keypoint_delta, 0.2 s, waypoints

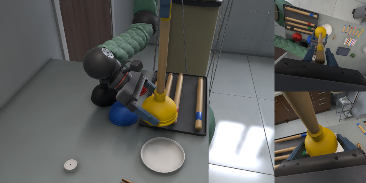R 61 490 558, 78 59 -19, -23 0 -97, 106. L 64 200 560, 0 100 0, -21 0 -98, 37. Camera 632, 0 61 79, 100 0 0

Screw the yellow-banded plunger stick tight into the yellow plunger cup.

R500500501499499488502500508 L500500499508501537493501465
